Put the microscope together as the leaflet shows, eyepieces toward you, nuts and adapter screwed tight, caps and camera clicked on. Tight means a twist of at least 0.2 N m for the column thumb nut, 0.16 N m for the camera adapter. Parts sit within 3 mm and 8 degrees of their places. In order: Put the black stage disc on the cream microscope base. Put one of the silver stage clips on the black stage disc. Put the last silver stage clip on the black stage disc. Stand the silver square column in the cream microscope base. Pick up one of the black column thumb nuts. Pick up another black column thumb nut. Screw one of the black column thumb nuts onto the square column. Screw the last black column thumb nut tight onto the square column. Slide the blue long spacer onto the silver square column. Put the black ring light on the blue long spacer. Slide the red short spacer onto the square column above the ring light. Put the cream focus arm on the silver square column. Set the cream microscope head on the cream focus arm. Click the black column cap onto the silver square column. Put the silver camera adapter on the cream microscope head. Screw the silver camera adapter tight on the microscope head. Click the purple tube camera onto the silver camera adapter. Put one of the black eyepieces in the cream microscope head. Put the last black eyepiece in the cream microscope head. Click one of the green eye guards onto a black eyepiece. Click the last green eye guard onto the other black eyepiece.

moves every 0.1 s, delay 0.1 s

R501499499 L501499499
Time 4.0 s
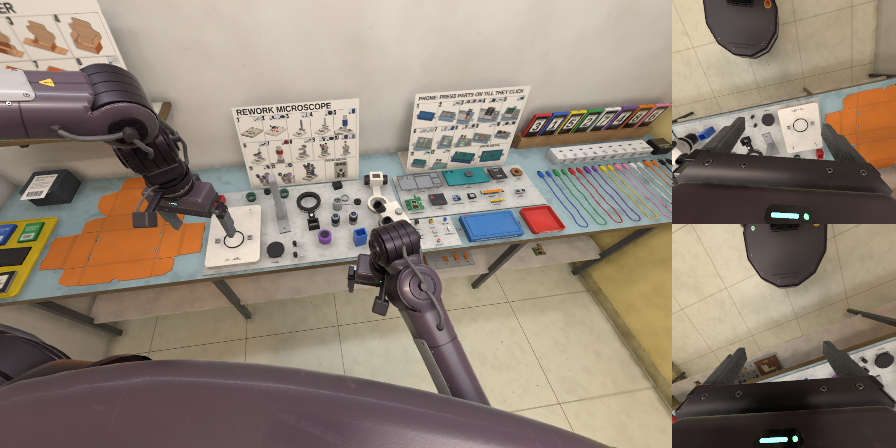C555 R525655311500600500402500518110e556627230 L432624335500600500402500518110e387521285

B503502502
B509509508
B518518516
B527526524
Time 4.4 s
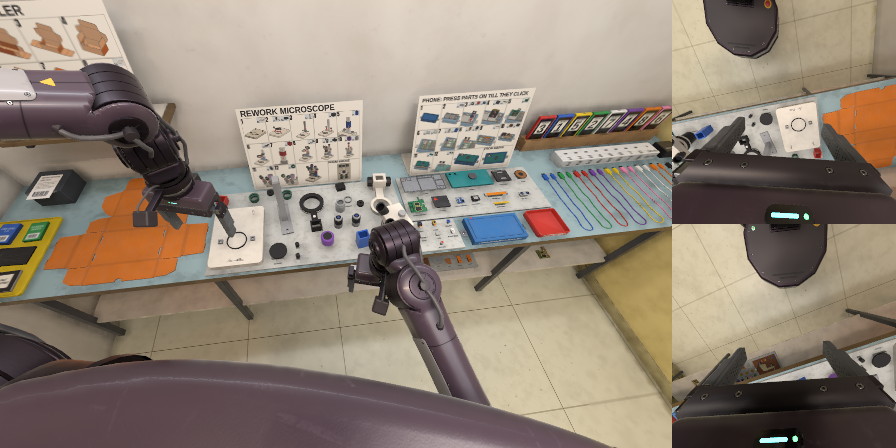C555 R524654312500600500402500518110e555627230 L432623336500600500402500518110e387521287

R496501503 B534533530
B539538535
B542542539
B543544540
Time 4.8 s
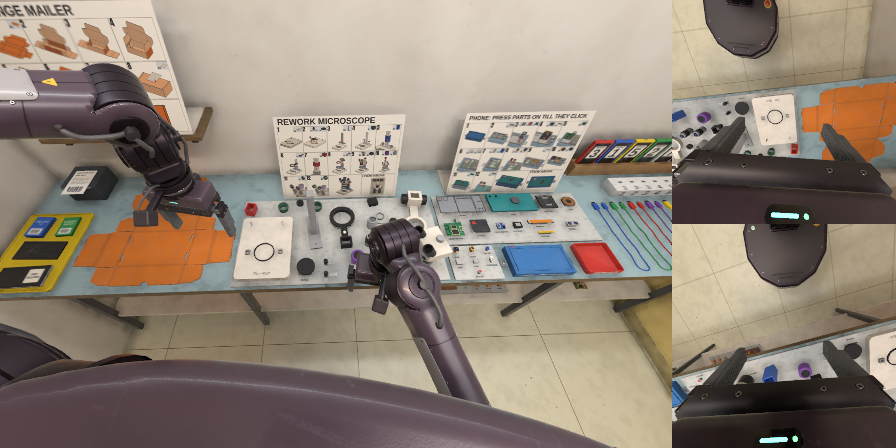C555 R524655311500600500402500518110e557627227 L432624335500600500402500518110e390521284

B543544539
B541541537
B537537534
B532531529
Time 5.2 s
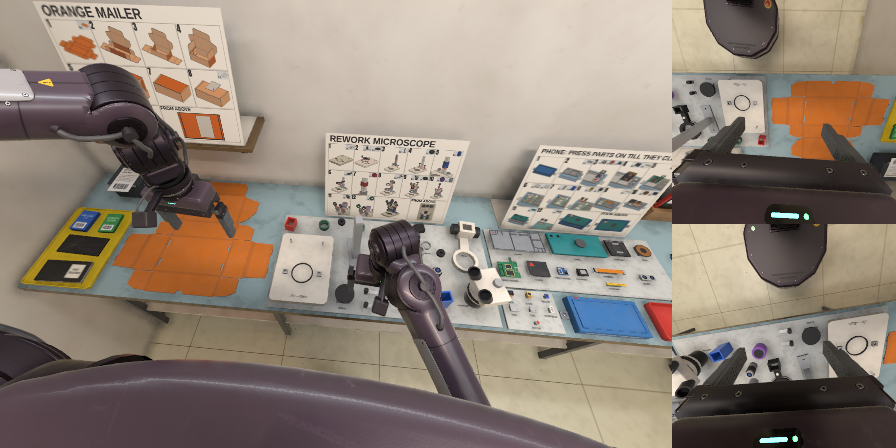C555 R525655310500600500402500518110e559627226 L432624335500600500402500518110e390521283

B525524523
B517516516
B508508507
hold
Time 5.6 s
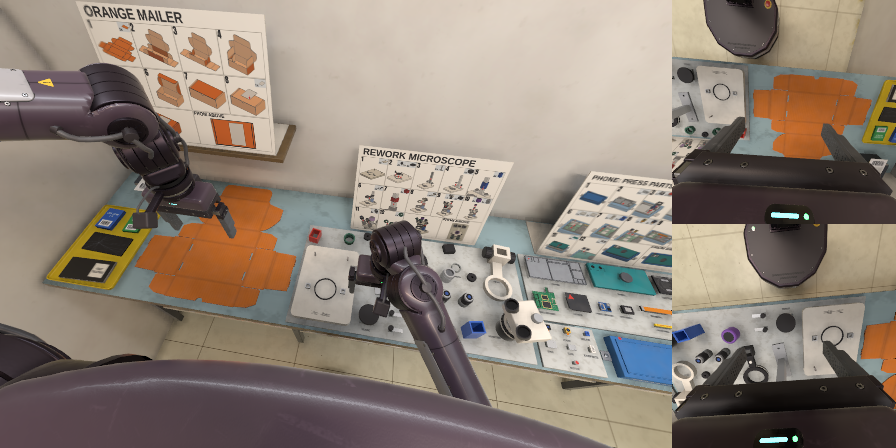C555 R526655310500600500402500518110e558627227 L433624334500600500402500518110e389521283

hold
hold
hold
hold
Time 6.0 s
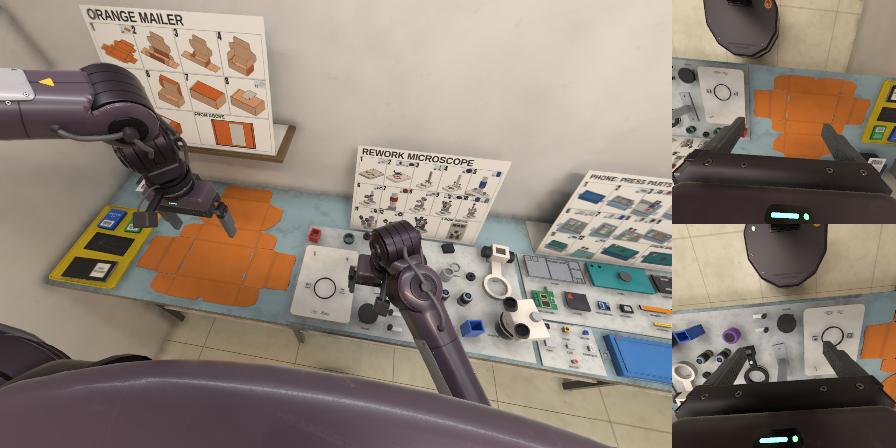C555 R525655311500600500402500518110e556627231 L432623335500600500402500518110e387521286

hold
hold
hold
hold
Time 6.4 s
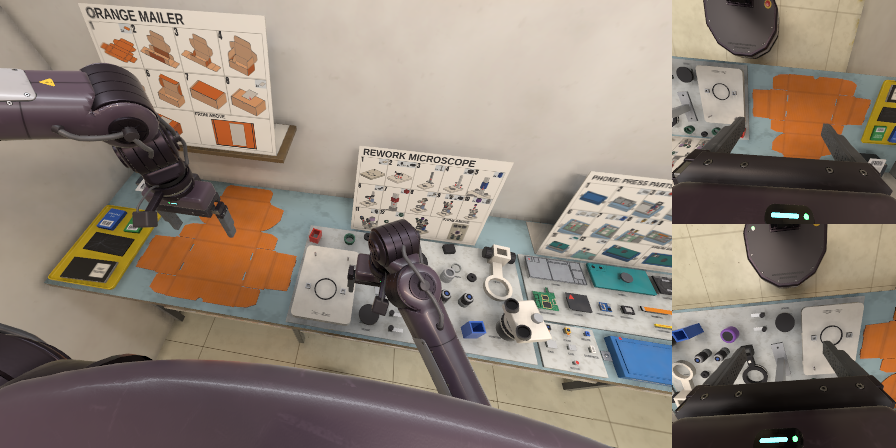C555 R525655311500600500402500518110e556627230 L432624335500600500402500518110e388521285

hold
hold
L499499500
L497498499
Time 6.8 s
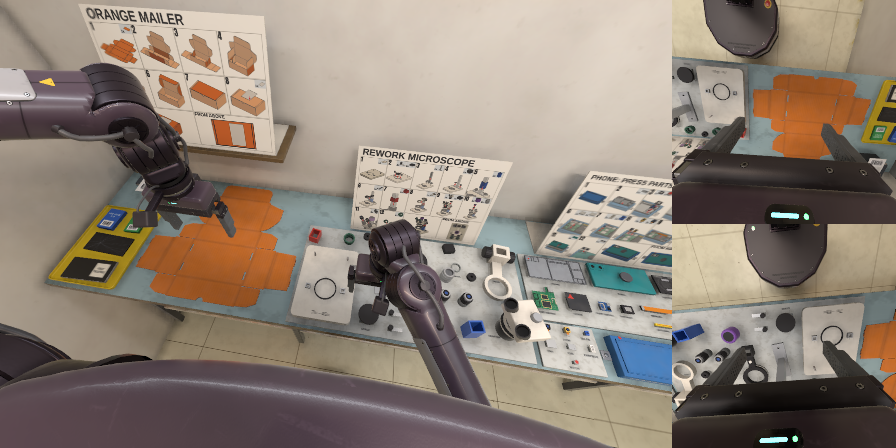C555 R525655311500600500402500518110e556627230 L432624335500600500402500518110e388521285

L495497499501501500500
L494497499501502500500
L492496499501502500500e498498495
L490496500501502500500e498497494
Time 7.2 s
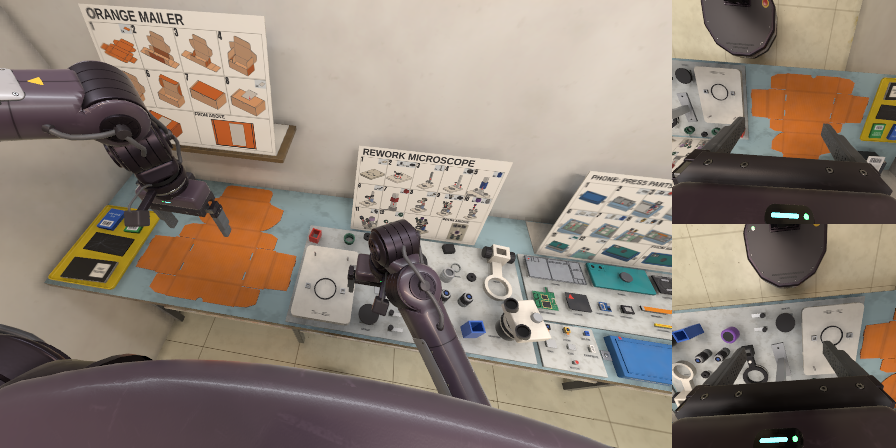C555 R525655311500600500402500518110e556627230 L429623335500600501402500520110e386522284

L489496500501503499500e496499492
L488496499501504499500e495501491
L487496499501504499500e494502490
L486496498501504499500e494503489
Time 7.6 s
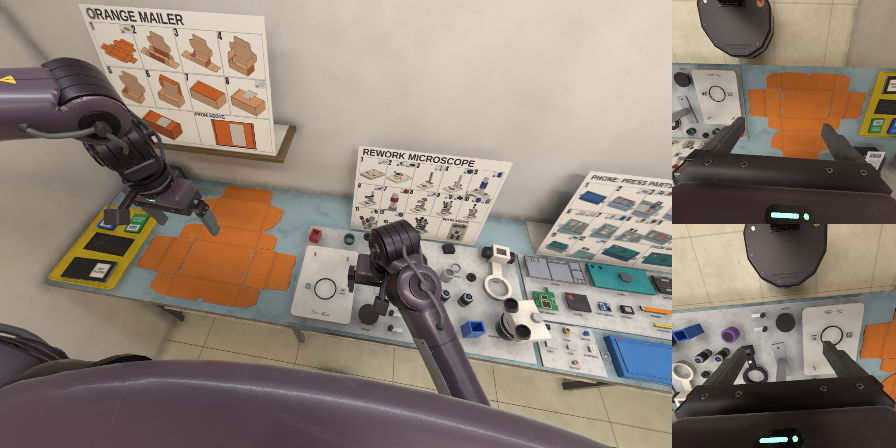C555 R525655311500600500402500518110e556627230 L424622336502600502403501525110e384521279

L486496497501505499500e494503489
L487497497501506498500e493505488
L488499496501506497500e493506488
L489500496502507497500
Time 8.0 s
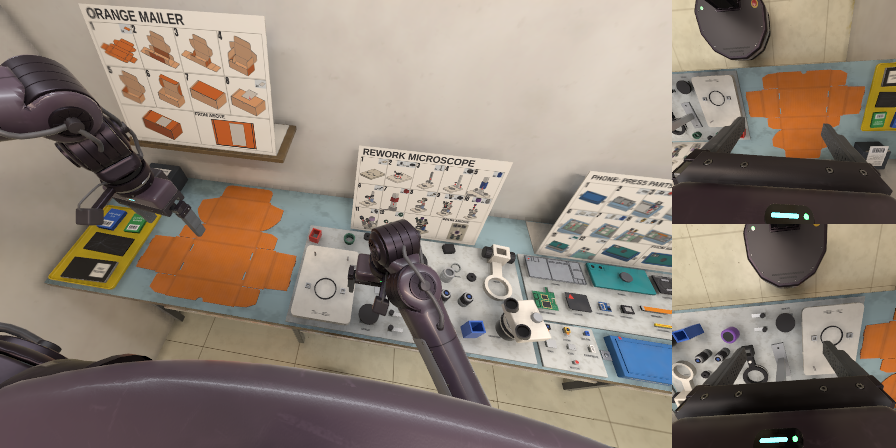C555 R525655311500600500402500518110e556627230 L418620336506600503406504533110e380523273

L490500496502508497500
L492501495502509496500
L495502494502510495500e493514489
L499504494502512495500e492518490
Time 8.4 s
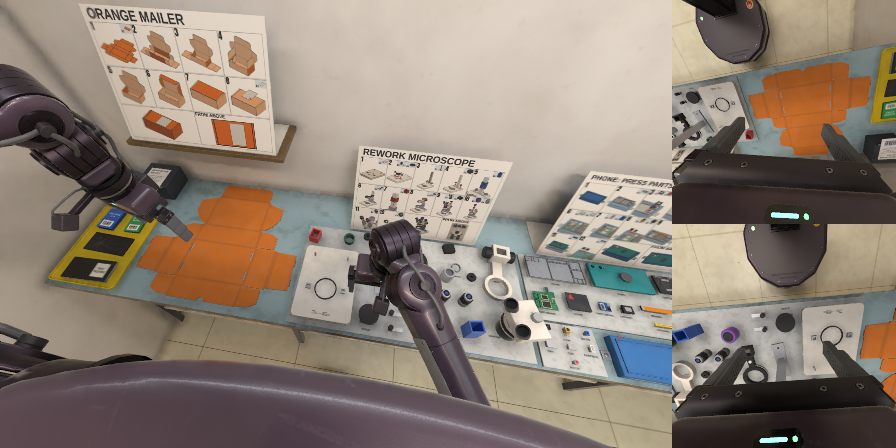C555 R525655311500600500402500518110e556627230 L413621334512599505411509545110e377527267

L502506495502513494500e493519493
L505506496503514494500e494520494
L508507497503515494500e494520495
L511507497504517494500e495522497
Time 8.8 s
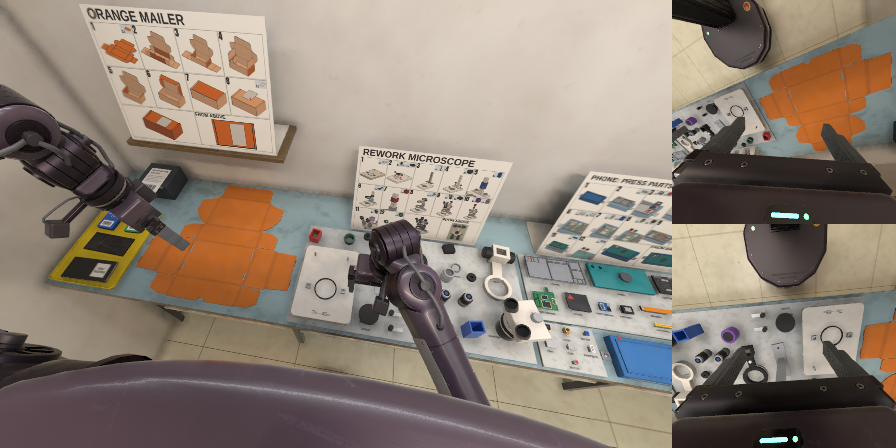C555 R525655311500600500402500518110e556627230 L415624333523597505424515563110e374535263

L515507498504518493500e495524499
L519507499505519493500e498523504
L521507500506520493500e499522506
L523505501506522494500e500521510
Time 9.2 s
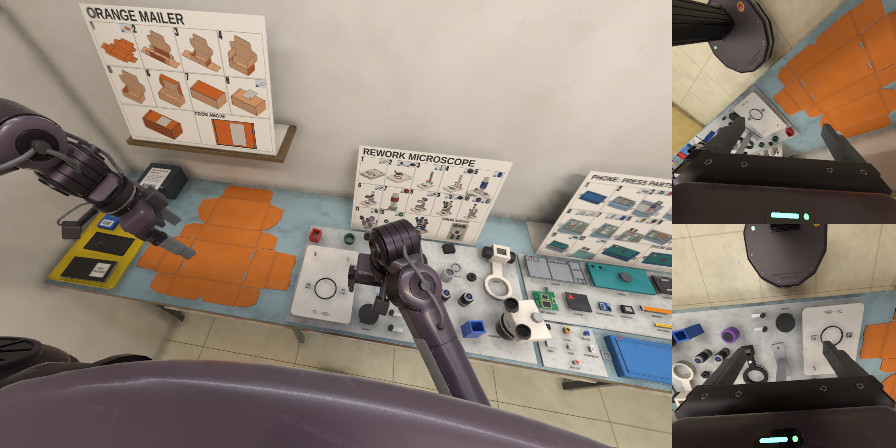C555 R525655311500600500402500518110e556627230 L420627333533594503444517581110e372544262

L525504501507523494500e502519513
L526503502507523494500e503518512
L526501503508524495500e504517515
L526500503509525496500e505514517
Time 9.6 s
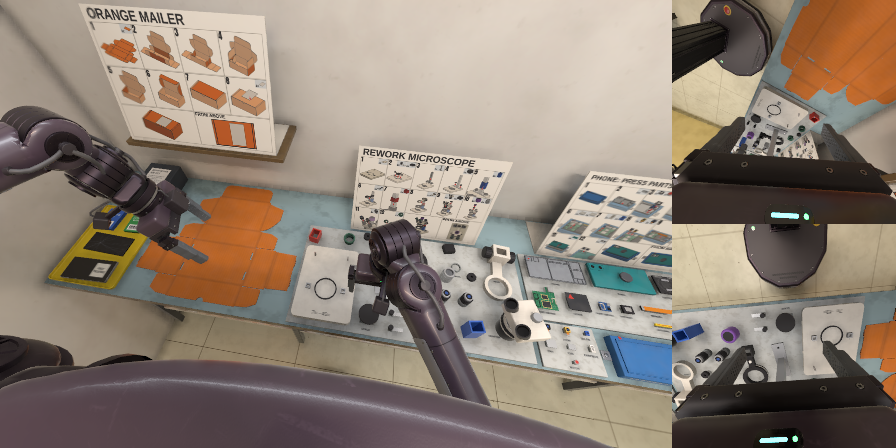C555 R525655311500600500402500518110e556627230 L432630334544590499482511598110e373553267

Re499500501 L526499504510525496500e506508520
L525497504510526497500e506503521
L523495504510527498500e508501523
L520495504510526499500e508499523
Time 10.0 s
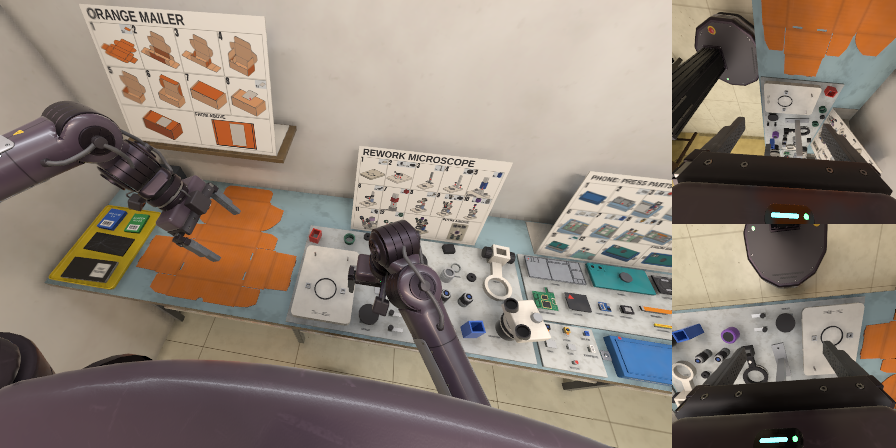C555 R525655311500600500402500518110e556627230 L443629336547588493522496597110e375556275

L518495504510525500500e509496521
L514493504510525501500e509493521
L511493504510525502500e509490521
L508492505510524502500e509488518
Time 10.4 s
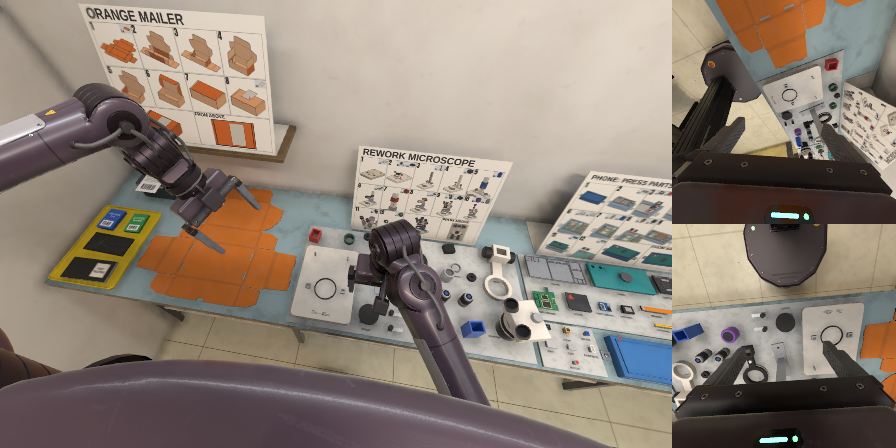C555 R525655311500600500402500518110e556627230 L449628338544589489554484583110e379554284

L505491506509523503500e510485517
L501491507509522504500e512484516
L498490507508521505500e510484514
L496489507508520505500e511480512
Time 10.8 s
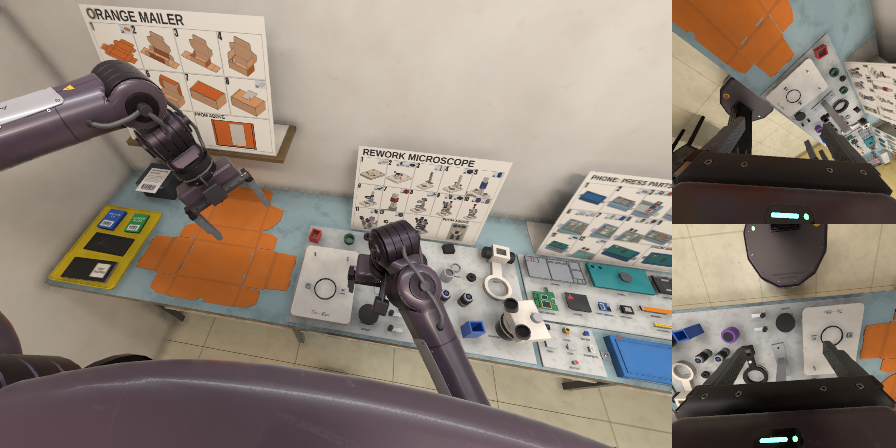C555 R525655311500600500402500518110e556627230 L451624341536593488580476555110e383548291

L494488508508519505500e508480508
L492487508507517506500e509480508
L489488507506516506500e509480506
L488487507505515506500e508480504
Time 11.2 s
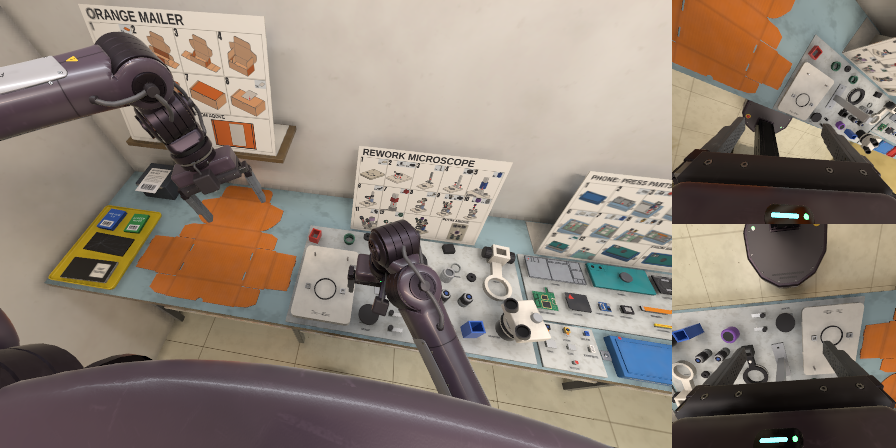C555 R525655311500600500402500518110e556627230 L448619346523597490595480523110e387540294

L487486507505513506500e508481503
L487486507505512506500e508481502
L487487506504511506500e508481501
L487487505504509506500e507484500
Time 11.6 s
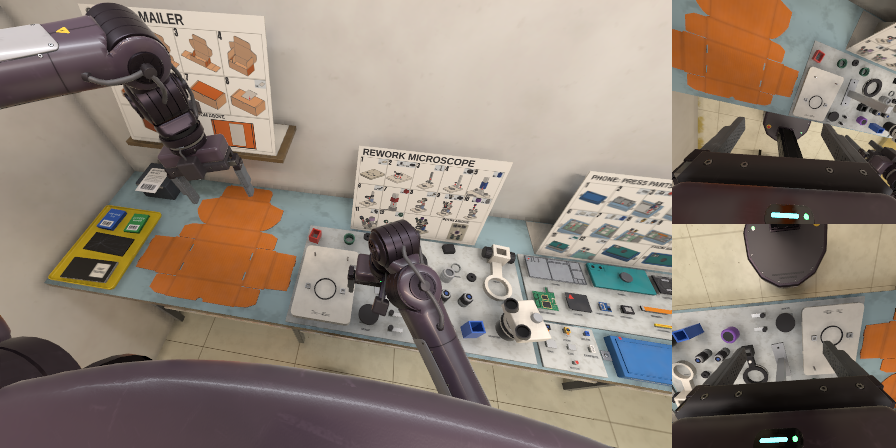C555 R525655311500600500402500518110e556627230 L441613349513599494599487501110e390531294

L488487505503508505500e506486500
L489488504503507505500e506487500
L490489503503506504500e505489499
L491491502502505504500e505491500
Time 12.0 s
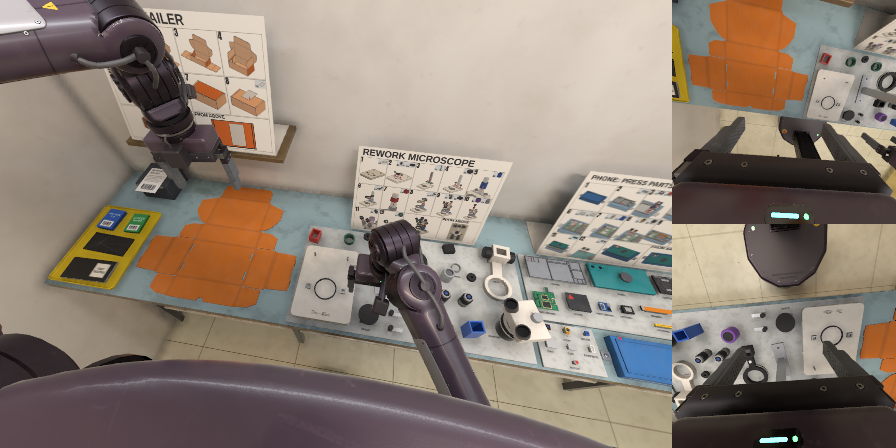C555 R525655311500600500402500518110e556627230 L436608352505600498599495489110e392524293

L493492501501504503500e505491500
L495493501501504502500
L496494500501502502500
hold
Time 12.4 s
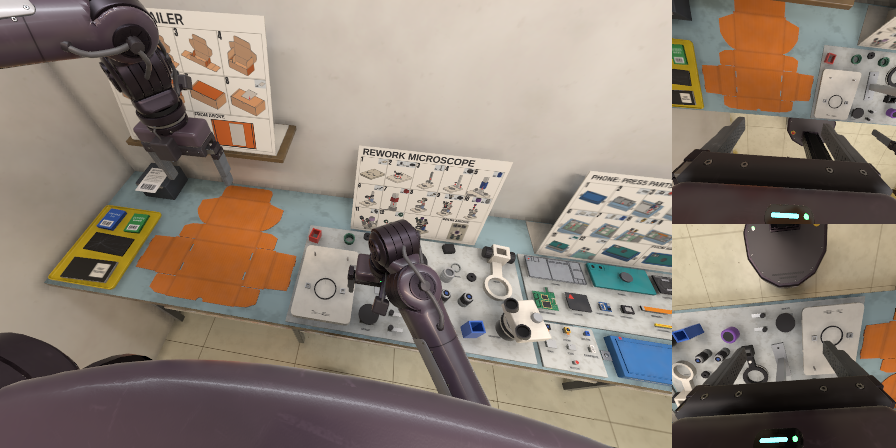C555 R525655311500600500402500518110e556627230 L432605354501600500598499482110e393521292

L500499499
L500499499500501500500
hold
hold
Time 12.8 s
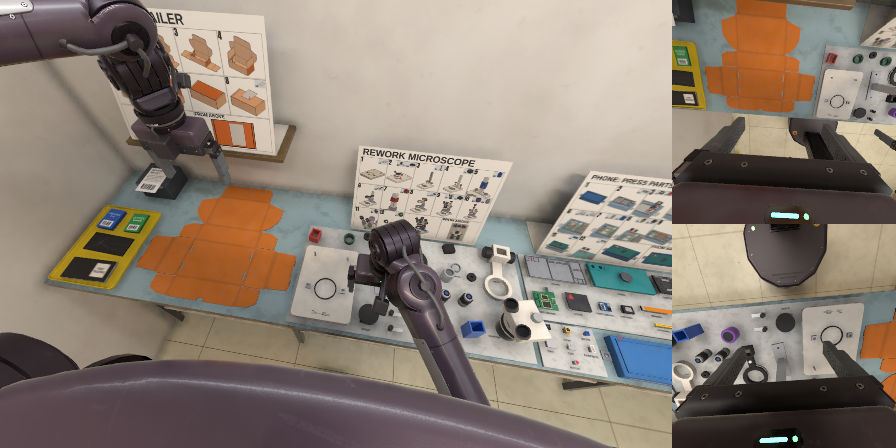C555 R525655311500600500402500518110e556627230 L432604354500600500598500482110e393520292

hold
hold
L502499498
L502498497
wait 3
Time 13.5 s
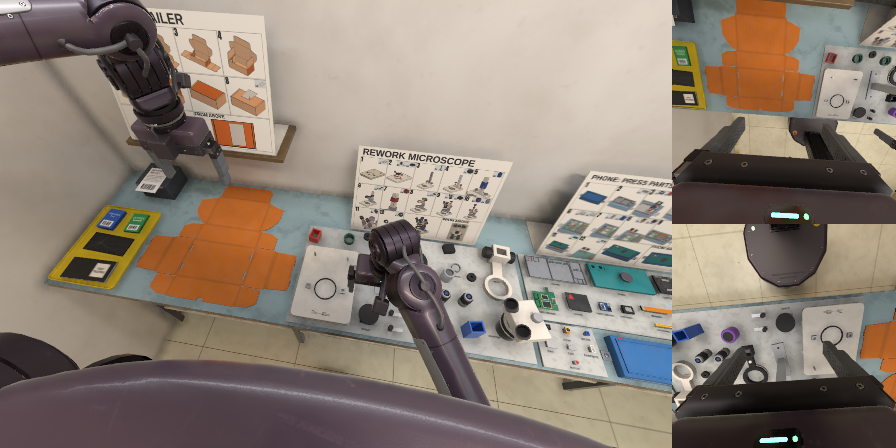C555 R525655311500600500402500518110e556627230 L432604353500600500598500482110e393520292

R500499500
R498497503502497500500
R494493507505494499500
R490490511508491499500
R485486516510487498500
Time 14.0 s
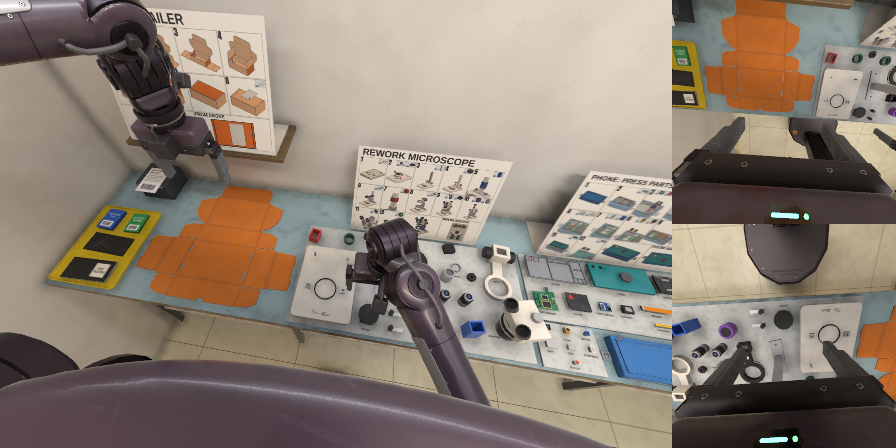C555 R523653313501600503401500513110e557627231 L432604353500600500598500482110e393520292

R481482519512483497500
R476479521515479497500e510497522
R471476521517475496500e512495525
R467473521519470494500e512494527
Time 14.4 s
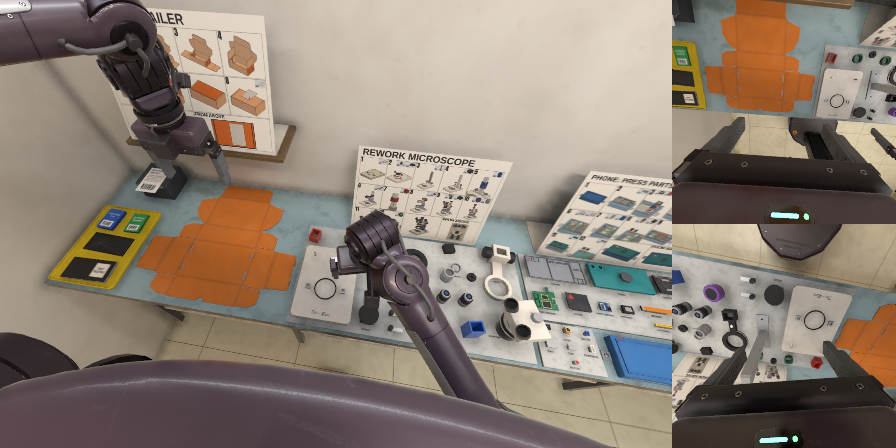C555 R514646321502597522401505488110e560626239 L432604353500600500598500482110e393520292

R463473518520467492500e512492529
R460474513521464490500e513489531
R458476507521461487500e515486532 L501499498
R457481500521458485500e515484533
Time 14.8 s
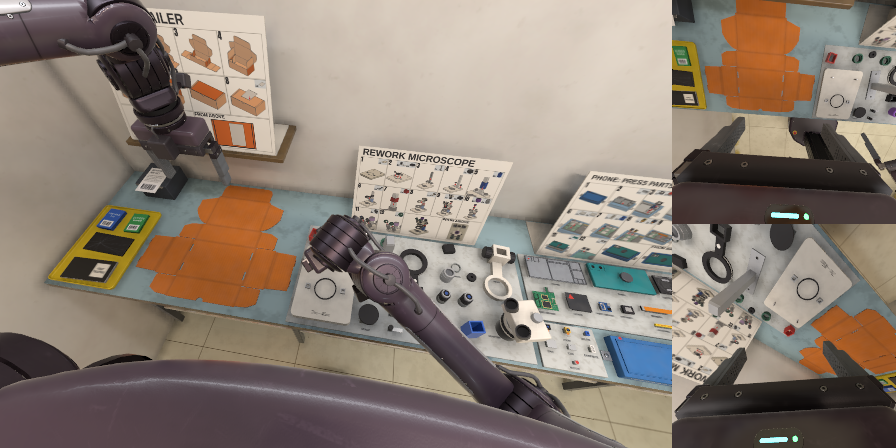C555 R498634330496586550420528446110e567622252 L432604353500600500598500482110e393520292

R458488493520457483500e516481533
R462497485519456480500e517477533
R469507479518455477500
R480518475516455475500
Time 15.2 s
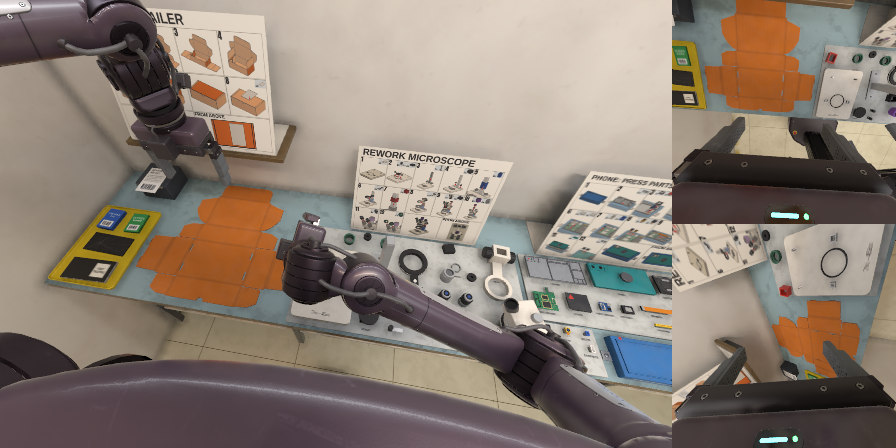C555 R479629328479572566479563425110e575613267 L432604353500600500598500482110e393520292

R492529472514456474500
R503535473511457473500
R508530479510457474500e514467521
R504518486508457478500e509462524
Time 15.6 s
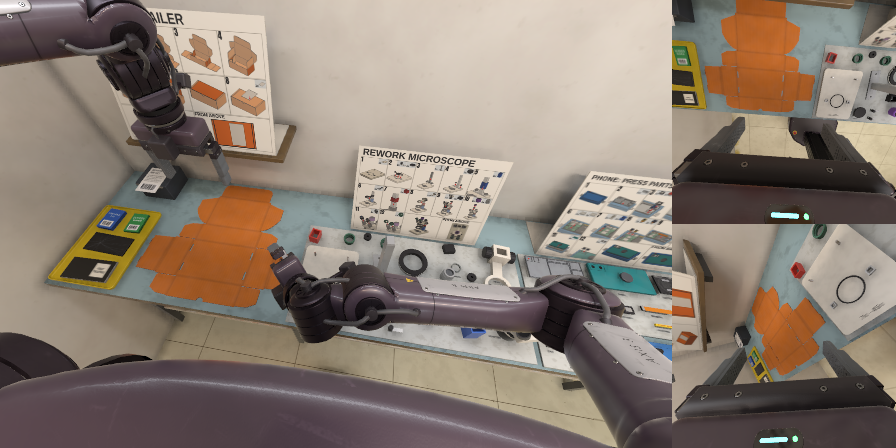C555 R474639318465569563544572446110e583598281 L432604353500600500598500482110e393520292

R503509491506459481500e503460523
R508507492505461481500e501459521
R517507492503464481500e501457518
R526506493501467481500e501458514
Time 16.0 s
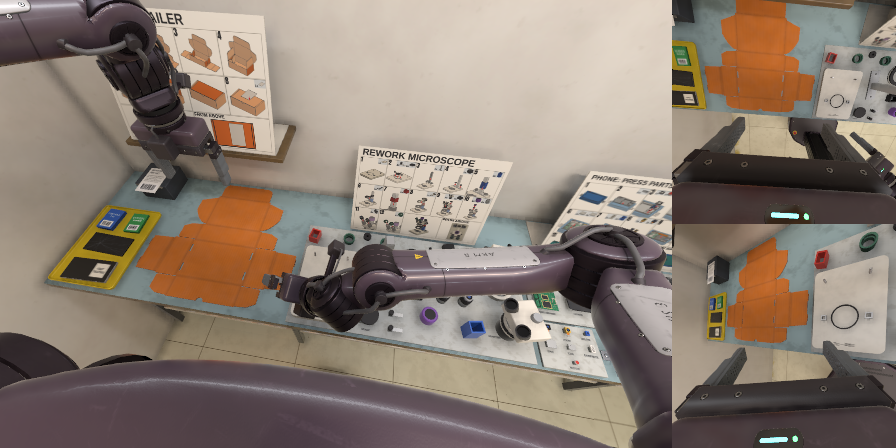C555 R476647313454576545585552498110e586580290 L432604353500600500598500482110e392520292

R533505496500470480500e500456513
R539504498499473480500e498457510
R541500499497477482500e499462505
R542497500496481483500e500466503
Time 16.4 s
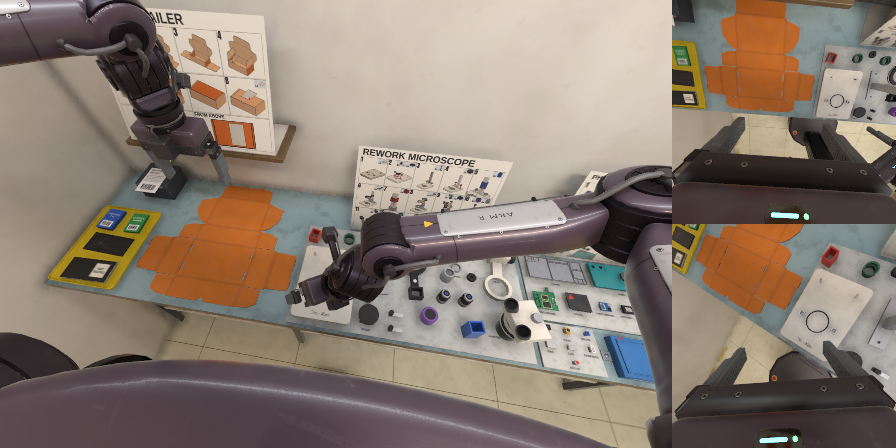C555 R491650311464591523586522547110e586561296 L432604353500600500598500482110e392520291

R542494501496484484500e497467502
R540492501495486485500e495469501
R536490501495489487500e497472499
R532490500496491489500e498477498
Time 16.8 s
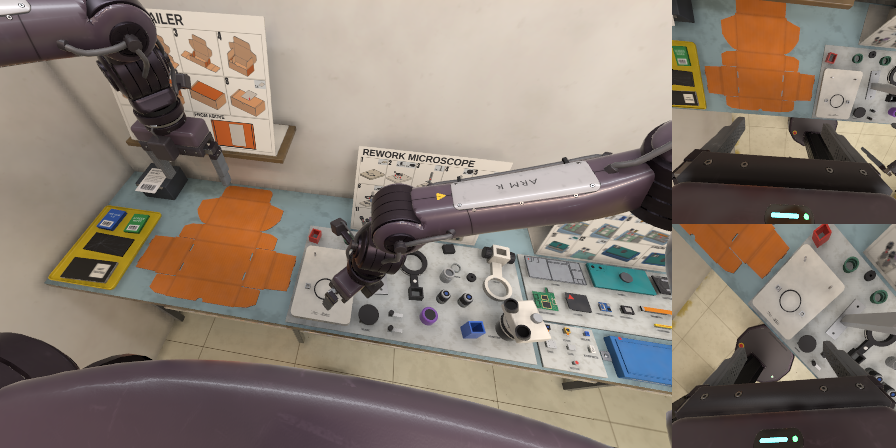C555 R509648311483598509574506567110e586546296 L432604353500600500598500482110e392520291

R527490500496493491500e498481498
R522491500497495493500e496487499
R516493499498497494500e498489499
R511495499498498496500
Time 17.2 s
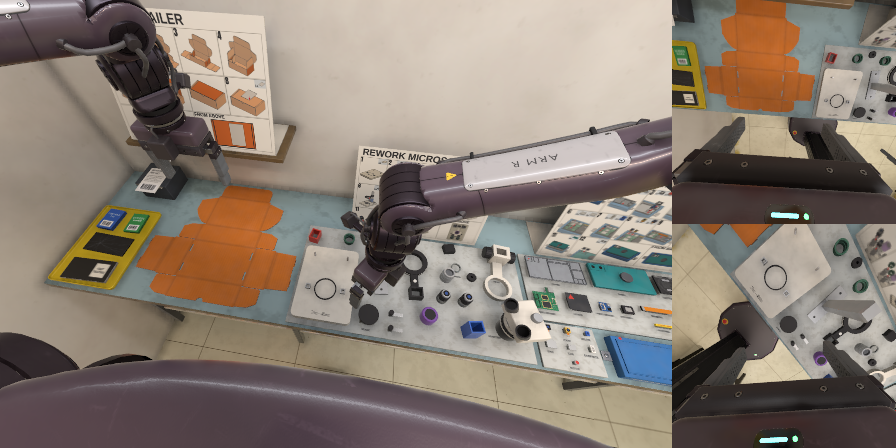C555 R521644311497600502566501575110e586537295 L432604353500600500598500482110e392520291

R505497499
R502499499
hold
hold
hold
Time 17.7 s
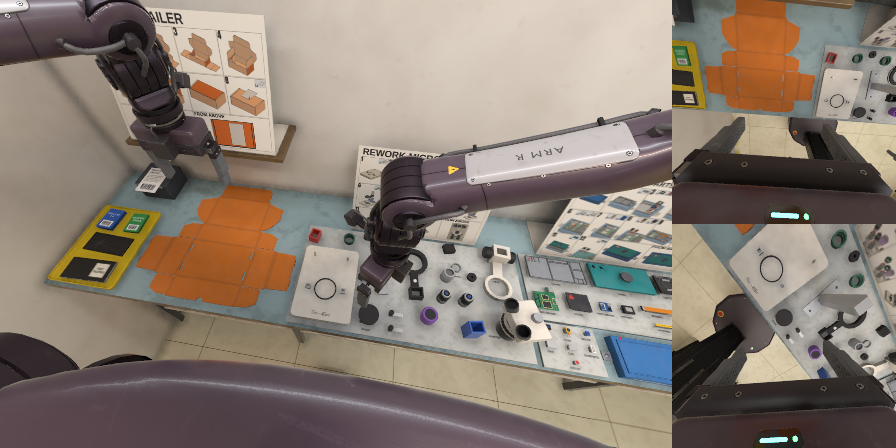C555 R524642311500600500565500576110e585535295 L432604353500600500598500482110e392520291

hold
hold
R501499498
R501499497
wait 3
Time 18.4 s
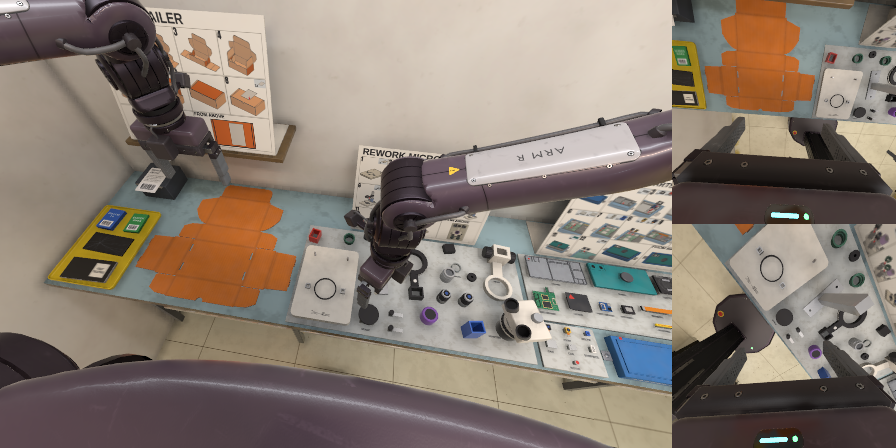C555 R524642311500600500565500576110e586535295 L432604353500600500598500482110e392520291

R501502499 L501502499
R501508499e499509501 L501508498e503506503
R501515499e499516501 L501514498e503514502
R501520499e499521501 L501519499e503520503
R500524499e498524502 L501524499e502522504
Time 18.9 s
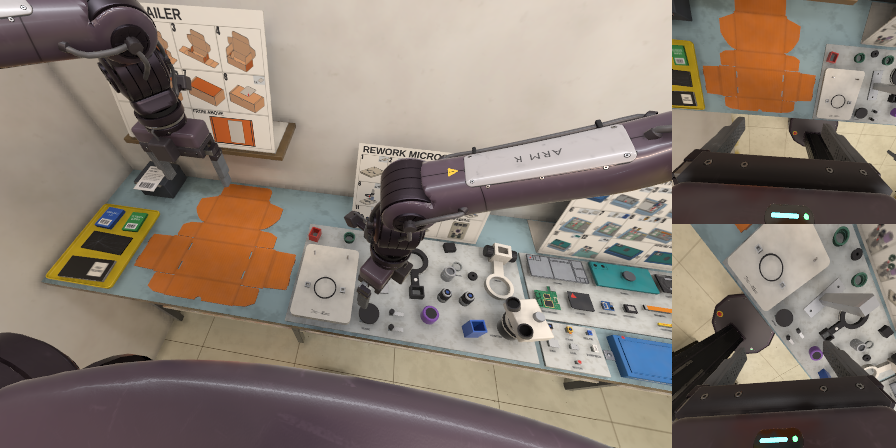C555 R524643311500600500565500576110e585537295 L432605353500600500598500482110e393521292

R500523498e498522501 L501522498e502520503
R501519499e499520500 L501519498e502519502
R501518499e500520500 L501518498e503519502
R501520498e499522500 L501520498e502521503
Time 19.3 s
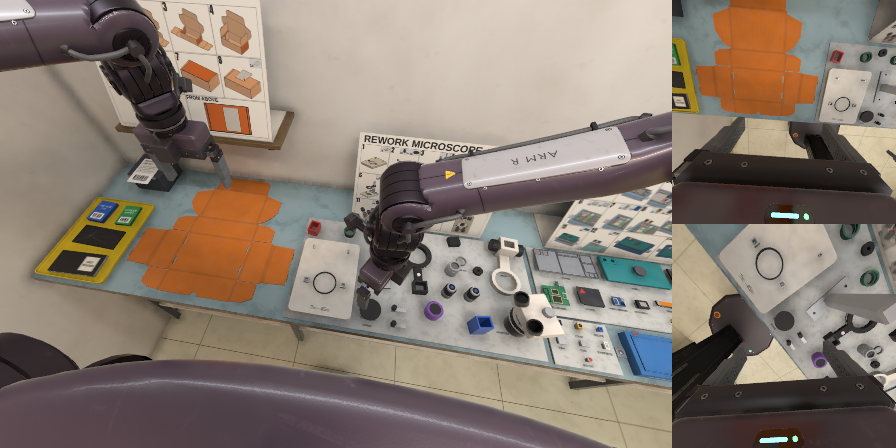C555 R524644311500600500565500576110e585537295 L432606353500600500598500482110e392522291

R501521498e499522501 L501520499e502521503
R500520499e499521501 L501519499e502519503
R500517500e499519500 L501517499e503518502
R501518499e500520500 L501518499e503520502
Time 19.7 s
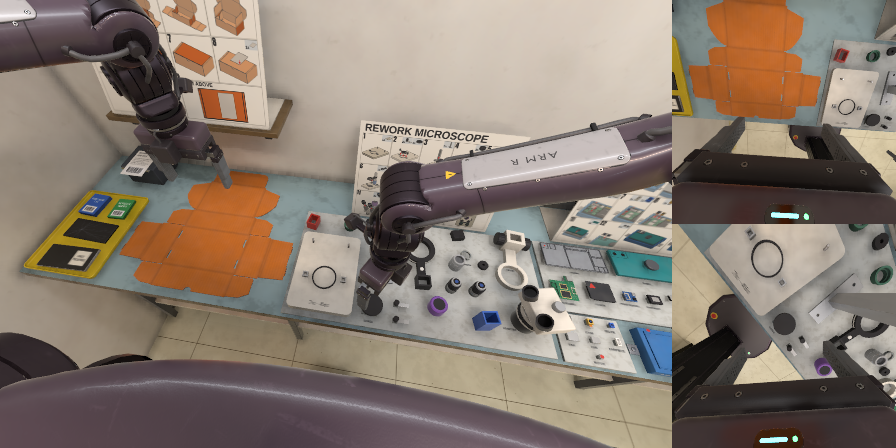C555 R524645311500600500565500576110e585536295 L432606353500600500598500482110e392521292

R501520498e500522500 L500520498e502521503
R501519499e499520501 L501518498e502519502
R501518500e499519500 L501517499e503518502
R501515499e500519499 L501515499e503519502
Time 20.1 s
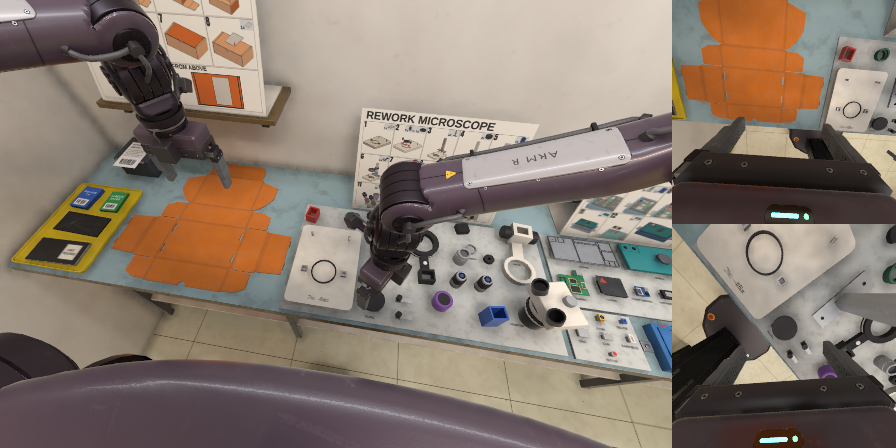C555 R524644311500600500565500576110e585536295 L432606353500600500598500482110e392521292

R501509498e501514499 L501509499e502514502
R500503498
hold
hold
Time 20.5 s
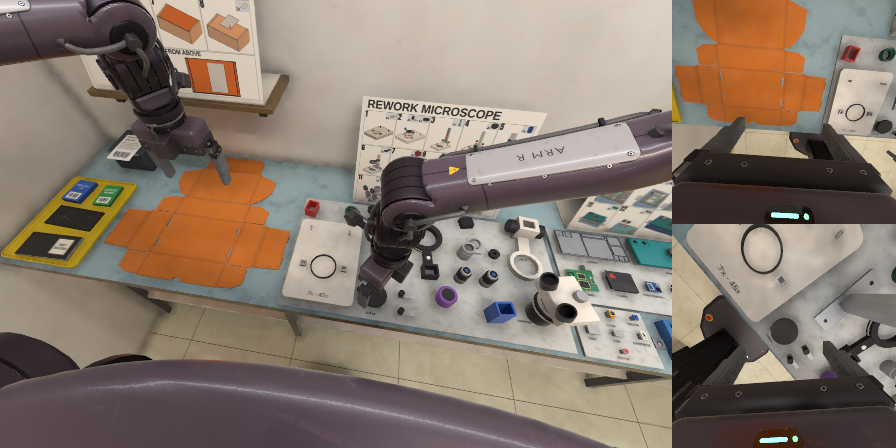C555 R524642311500600500565500576110e586535295 L432604353500600500598500482110e393520291

hold
hold
R501507500500500500461
R501514501
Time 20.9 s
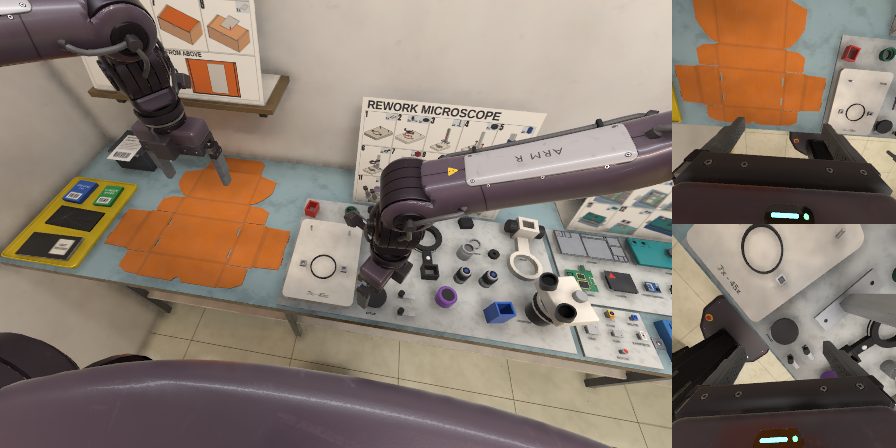C555 R524643311500600500565500576110e585535295 L432604353500600500598500482110e393520292

R501519500
R501520500
R501518500
R500512499
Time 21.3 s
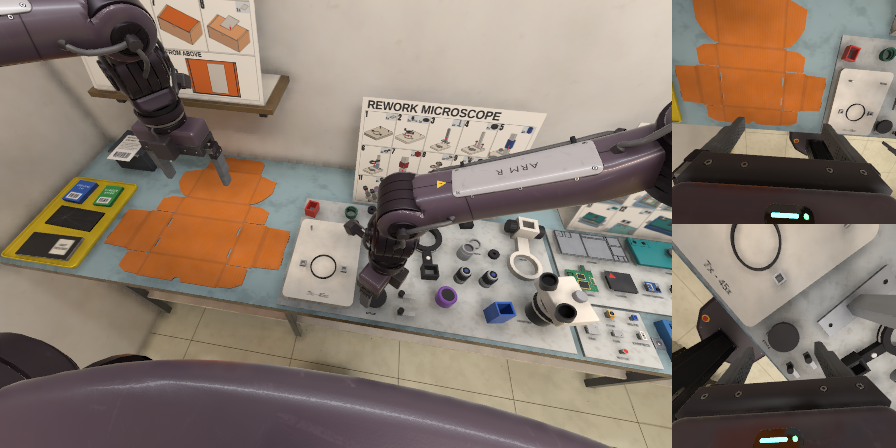C555 R524652312500600500565500576079e584540296 L432604353500600500598500482110e393520292

R501506499
hold
hold
hold
R500504499
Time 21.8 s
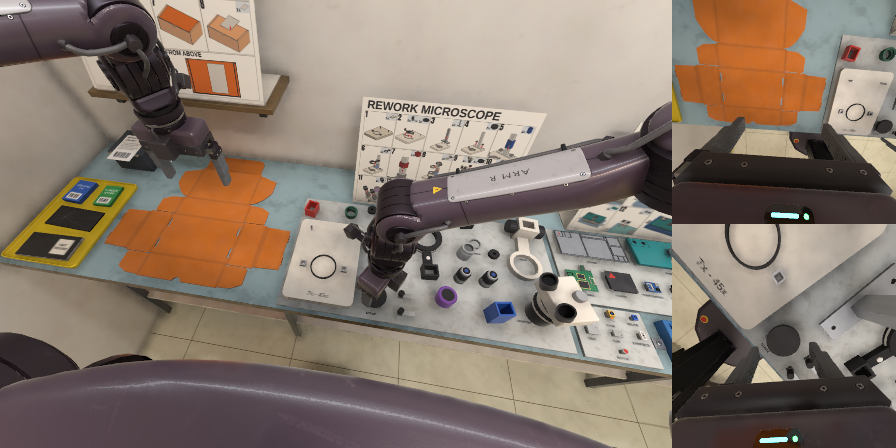C555 R524654312500600500565500576071e583543297 L432604353500600500598500482110e393520292

R500510499
R501514499
R501516499
R500514498
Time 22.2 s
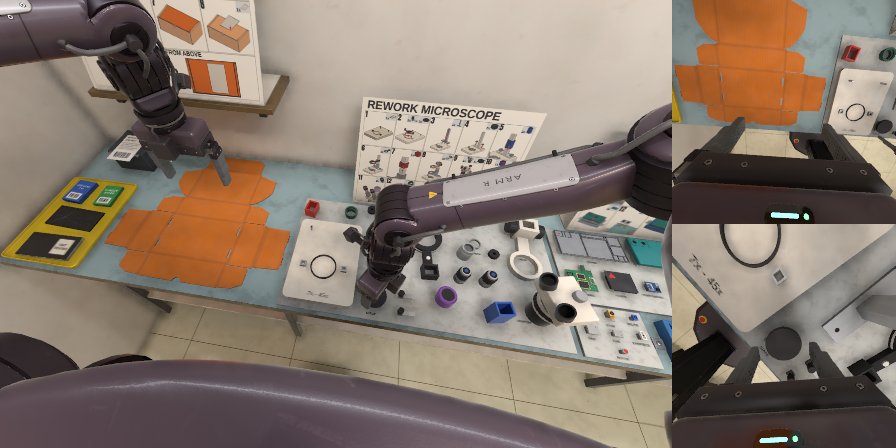C555 R524658312500600500565500576071e582545298 L432604353500600500598500482110e393520292

R501509499
R501504499
R500501499
hold
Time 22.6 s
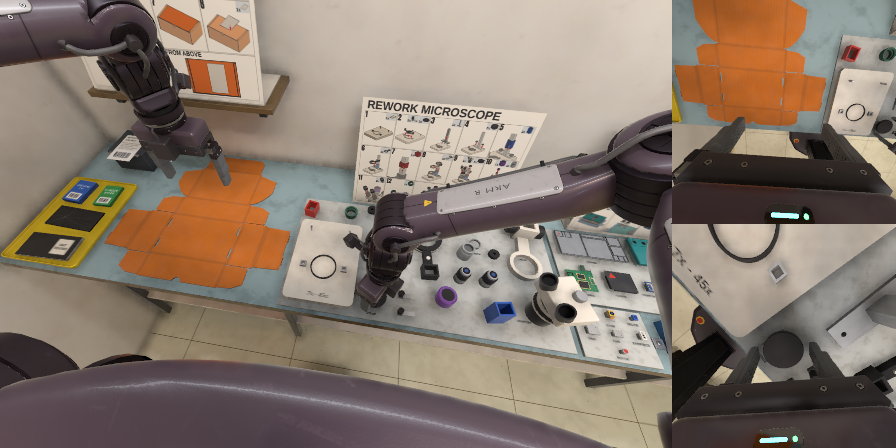C555 R524663312500600500565500576071e582548298 L432604353500600500598500482110e393520292

hold
R501499499500500500479
hold
hold
hold
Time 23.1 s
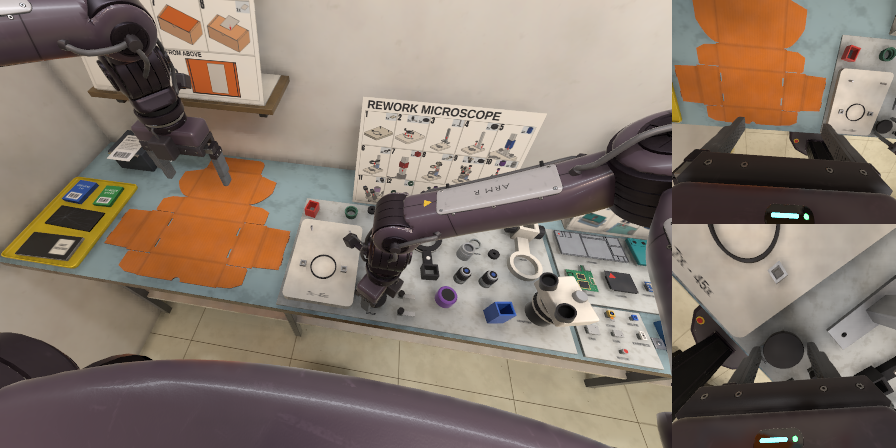C555 R524663312500600500565500576066e581548298 L432604353500600500598500482110e393520292

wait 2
R500499499
R500494499
R500488499
R496483502500502500500
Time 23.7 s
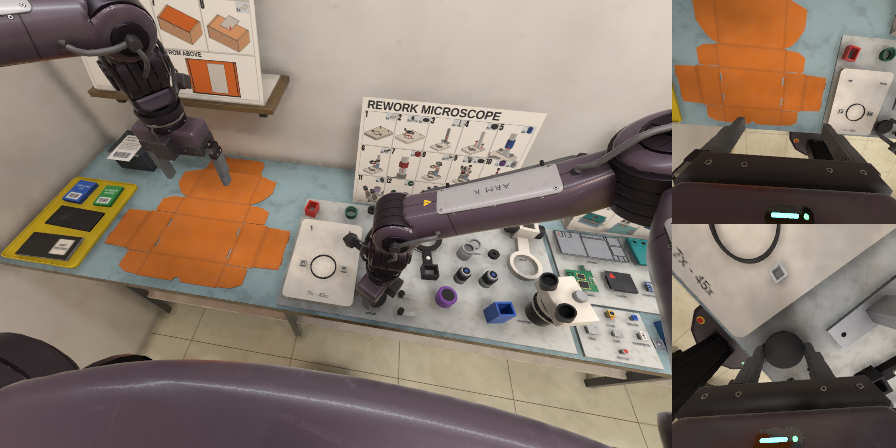C555 R524662312500600500565500576056e582548298 L432604353500600500598500482110e393520292

R491481505500505500500
R480483511500510500500
R471487516500514500500e475498507
R465490519500517500500
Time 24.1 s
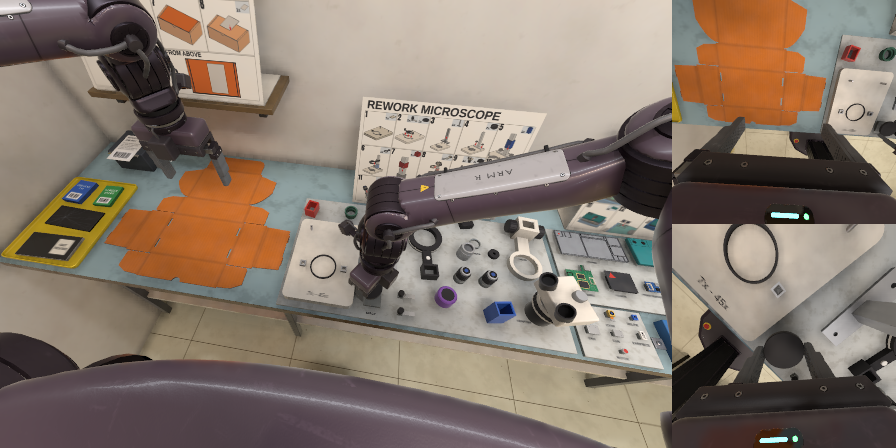C555 R519654315500600500571500570056e579545299 L432604353500600500598500482110e392520292

R462491522501519500500
R465495520500518500500
R469498517500515500500 L501499498
R475502513501512500500
